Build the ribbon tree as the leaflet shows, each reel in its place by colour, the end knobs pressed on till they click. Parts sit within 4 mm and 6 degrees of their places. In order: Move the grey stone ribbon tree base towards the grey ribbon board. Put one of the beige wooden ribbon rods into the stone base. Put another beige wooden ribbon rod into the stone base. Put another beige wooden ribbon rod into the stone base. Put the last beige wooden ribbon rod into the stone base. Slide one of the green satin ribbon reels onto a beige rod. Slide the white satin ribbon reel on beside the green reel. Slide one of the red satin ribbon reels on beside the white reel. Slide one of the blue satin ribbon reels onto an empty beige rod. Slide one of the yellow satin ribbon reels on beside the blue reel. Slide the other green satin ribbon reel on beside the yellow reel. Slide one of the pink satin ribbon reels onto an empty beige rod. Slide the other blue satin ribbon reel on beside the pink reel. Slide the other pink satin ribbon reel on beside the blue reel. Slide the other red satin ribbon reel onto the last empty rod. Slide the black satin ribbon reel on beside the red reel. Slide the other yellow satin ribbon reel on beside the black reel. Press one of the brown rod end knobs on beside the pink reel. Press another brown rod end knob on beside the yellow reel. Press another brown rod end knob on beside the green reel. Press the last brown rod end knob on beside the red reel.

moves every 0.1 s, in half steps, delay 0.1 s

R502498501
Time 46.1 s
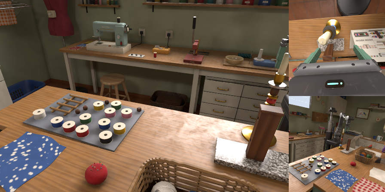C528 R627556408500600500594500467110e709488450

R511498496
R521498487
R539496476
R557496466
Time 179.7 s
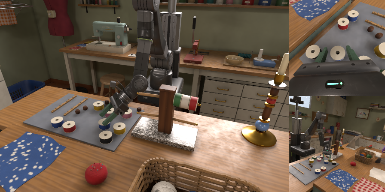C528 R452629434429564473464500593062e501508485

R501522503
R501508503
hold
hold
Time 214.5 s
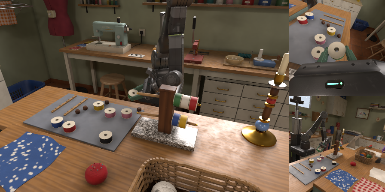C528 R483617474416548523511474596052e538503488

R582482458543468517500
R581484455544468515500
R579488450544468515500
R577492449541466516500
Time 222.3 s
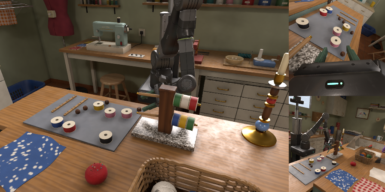C528 R497619456415551511491464593063e545506485

R440514506462530481500
R443512505464528482500
R446510504473520486500
R450506504483512490500
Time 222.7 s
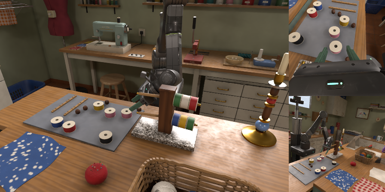C528 R483622457426566512509492599063e532501489

R466504502490506493500
R479502502
R490500502
R495500502
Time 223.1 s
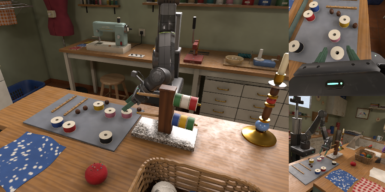C528 R475624458430571511515500599063e525500490

hold
R500500500
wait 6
R501500503
hold
hold
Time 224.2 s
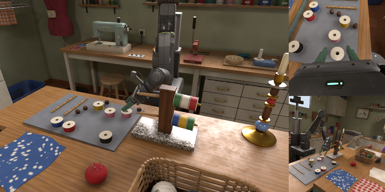C528 R475624458430571511515500599063e525501490

hold
R499512502
R499526502
R499540502500502500500
R499546502
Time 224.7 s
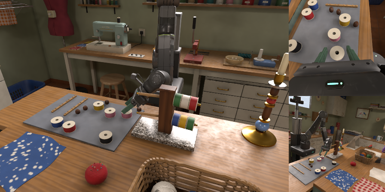C528 R475628458430571511515500599063e524502487

R499538502
R499524502
R499510502
hold
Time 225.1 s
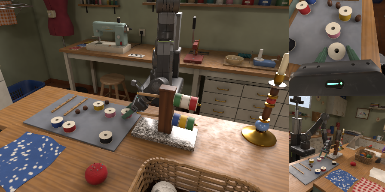C528 R475635458430571511516500599063e523508480

hold
R501498503500500500460
R501500503500500500460
R500500500500500500460
hold
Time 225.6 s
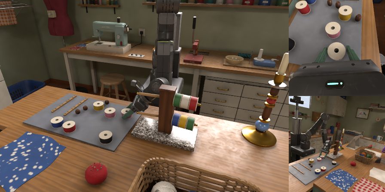C528 R475635458430571511516500599059e523508480

R499500502500500500460
R501500503500500500490
R501500503500500500490
R499500502500500500490
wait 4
R499486502
R501470503498500499500
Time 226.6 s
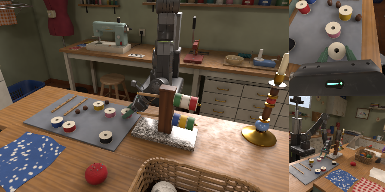C528 R475635458430571511516500599052e523508479

R505456504497502492500
R508450506496506481500
R515454507493508466500
R523464508492510455500
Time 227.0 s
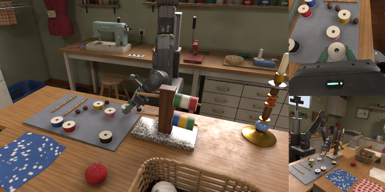C528 R476627458436576511518501598052e523501489

R527468503489508447500
R529466498485506445500
R529464493482504446500
R528464491482502448500
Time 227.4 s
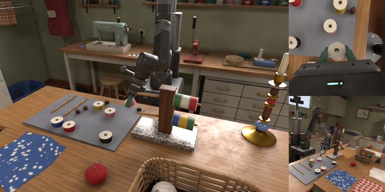C528 R481620459468594506524502597052e521492507

R525464489479500449500
R522462490477500448500
R519462491475500447500
R519462491473498448500
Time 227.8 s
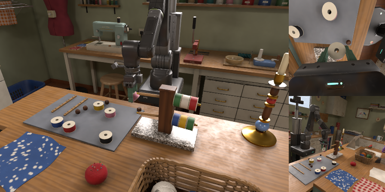C528 R486612456505599491526508596052e518489518

R517462492471498452500
R516462494468498453500
R513464495468496455500
R511468496470496460500
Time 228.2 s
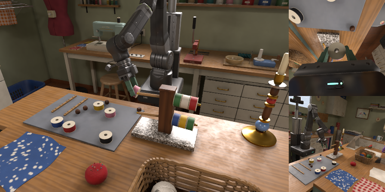C528 R490604454539587470530519594052e512488523

R508472497473498468500
R507476499477500477500
R506480501484500486500
R504484500490498493500
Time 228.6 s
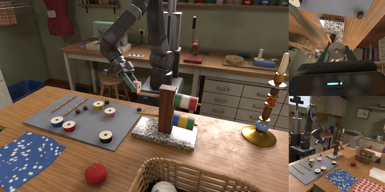C528 R491598453557569456534530589052e506489522

R504490500495498498500
R502494501
R502498501
hold
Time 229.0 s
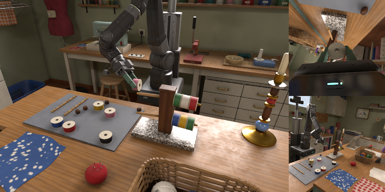C528 R492595453560563452534534588052e506489523

hold
hold
R497500488
R492500473
R485502454
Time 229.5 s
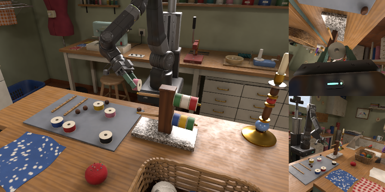C528 R491595452560564452534534588052e505489522

R482504442
R486504439
R491502446
R503500464499500502500
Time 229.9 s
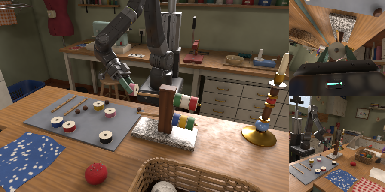C528 R488596442560564452534534588052e501492515

R513498480
R519496491
R519498496
R521498496
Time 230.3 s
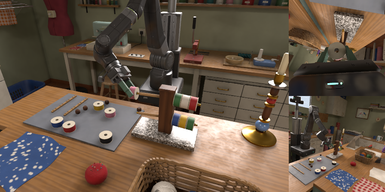C528 R489596434560564452534534588052e502493512

R522498495
R530496491
R541496487
R554496482
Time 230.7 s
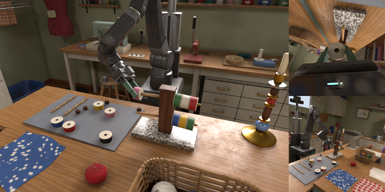C528 R494596433560564452534534588052e504493512

R559496480
R561496481
R554496482
R539496487
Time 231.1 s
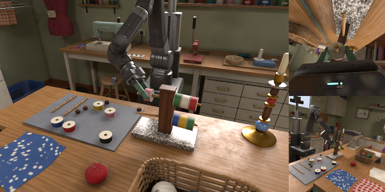C528 R505595429560564452534534588052e509492512

R525496494
R512498499
R506498501500500500511
hold
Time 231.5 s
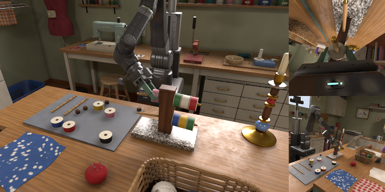C528 R512595426560564452534534588052e512491512

hold
hold
hold
hold
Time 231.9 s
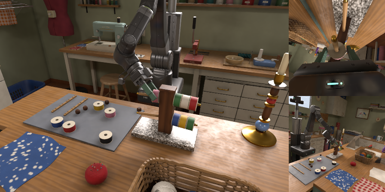C528 R513595426560564452534534588063e512491513

R486500507
R470500513
R452502518500502500500
R438504521501506503500
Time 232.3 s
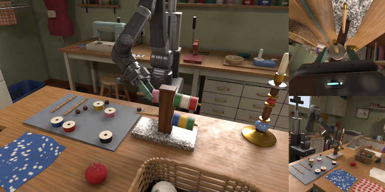C528 R508595428560564452534534588063e510491513

R421512526508510512500
R406522528517514525500
R399530525524512539500
R397536520529510548500
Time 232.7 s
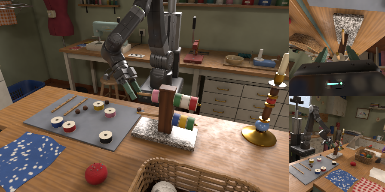C528 R493598432551572452537532587063e507491514

R393538514530508551500
R387536509530508551500
R384536505530508551500
R383534503530506551500
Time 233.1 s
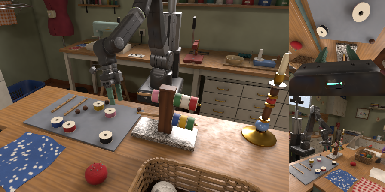C528 R466606436515594471532523592063e506493510

R381532502530504551500
R381530502530504551500
R382528500528504550500
R384526501526504549500
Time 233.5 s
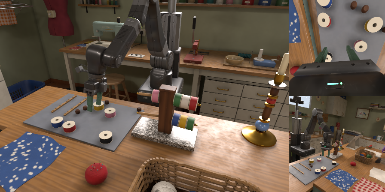C528 R441613437480598493528513595063e501499499

R383524503526504549500
R385524503526504549500
R387522502525504546500
R395520506523504543500
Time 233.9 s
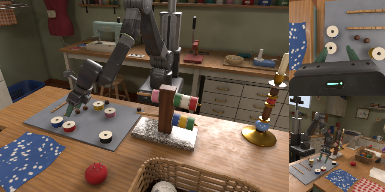C528 R416619437449585512529503596063e492510486

R413516509514504532500
R435514508507504523500
R459510508
R477506503500502504500
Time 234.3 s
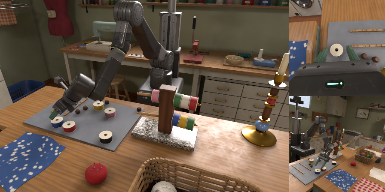C528 R399623439434572522532499595063e483521479

R490502502
R497502503
hold
hold
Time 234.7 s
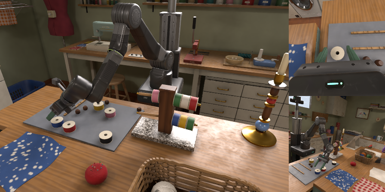C528 R396624439434571523532500595063e480523478

hold
hold
hold
R504498502
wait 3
R500510500
R499524502
R498540504
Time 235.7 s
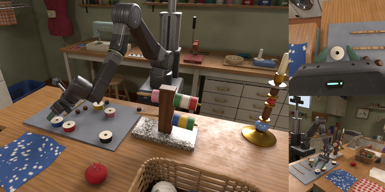C528 R396625439433571523532500595063e480523478

R501546503
R502536501
R502522501
R502508501
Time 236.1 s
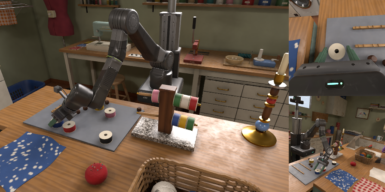C528 R396633439434571523532500595063e478528475

hold
hold
R502498501499500502460
R502498501499500502460
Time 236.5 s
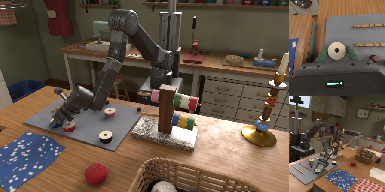C528 R396635439433571523532500595063e477529474

R501500503500500500460
hold
R502498501500500500460
R502498501500500500490
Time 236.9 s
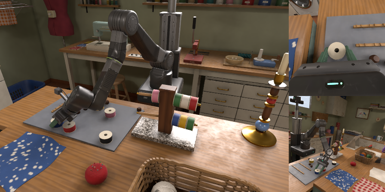C528 R396635440433571523532500595053e477529474

R502498501500500500490
R502498501500500500490
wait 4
R501484503
R504470502
R508452501499502497500
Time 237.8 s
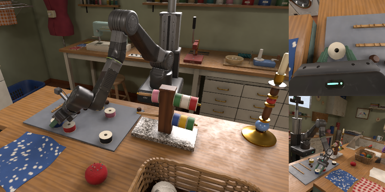C528 R396634439433571523532500595053e477528475

R515442500501502494500
R535438500497504481500
R555440498495506467500
R570442494493508457500
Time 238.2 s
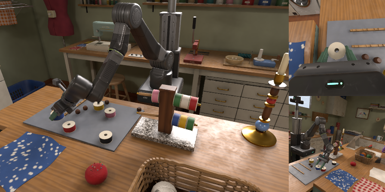C528 R399623439438575523534499594053e482521479

R581450490492510448500
R592454486491510446500
R596458481490510443500
R598460480490510443500
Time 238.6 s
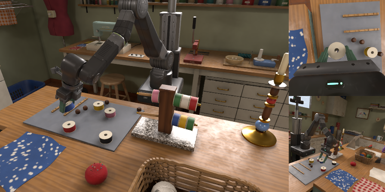C528 R416612437469593521538492592053e488513484

R597464480492510444500
R599466479492510444500
R599468479490510443500
R600466481490510443500
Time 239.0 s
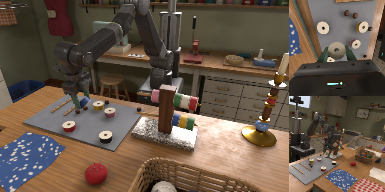C528 R437605432510598515539482590053e489511486

R600466481492510444500
R601466484491510446500
R600464487491510446500
R596462490491510446500
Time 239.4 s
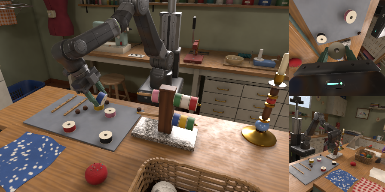C528 R458598428548588506537473589053e488510488

R587464493493508451500
R571470497496506465500
R557478499496506479500
R540486503499504488500
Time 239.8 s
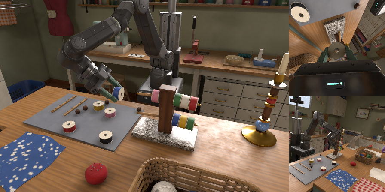C528 R476591426574567499532467589053e489509489

R525492502
R513496501
R506498501
hold
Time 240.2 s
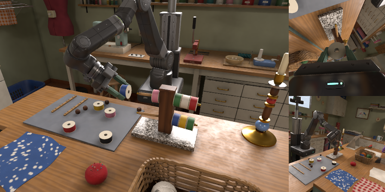C528 R482589426577564497531466589053e491507491

hold
hold
R508504512
R511512525498500499500
R518520539499500497500
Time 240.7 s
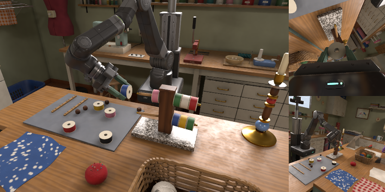C528 R483590427577563497531466589053e491507491

R522524545500500496500
R523524541499502497500
R523520532
R521510516
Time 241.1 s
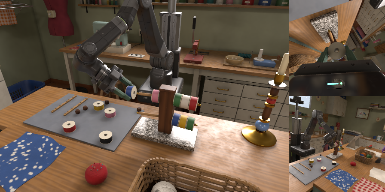C528 R487595436579562496531466589053e492504494

R522500501
R520498494
R519498496
R519498496
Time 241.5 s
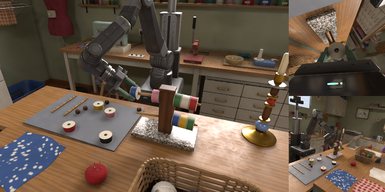C528 R491596436579562496531466589053e494503495

R522496495
R530496491
R541496487
R549496484
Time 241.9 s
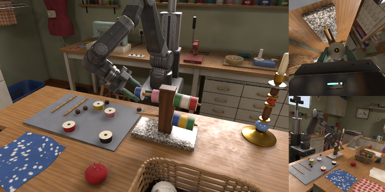C528 R497595434579562496531466589053e497502495

R549496484
R535496489
R522498495
R510498498
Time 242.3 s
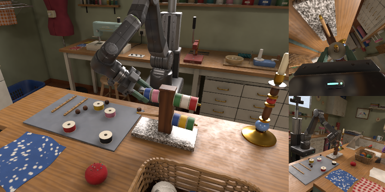C528 R505595431578562496531466589053e501501495

R504498500498500499510
hold
R502498501500500500500
hold
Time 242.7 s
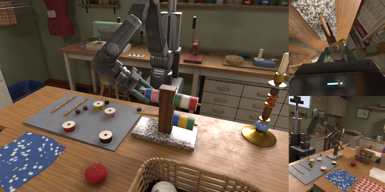C528 R506595430579562496531466589053e502501495

hold
hold
hold
hold
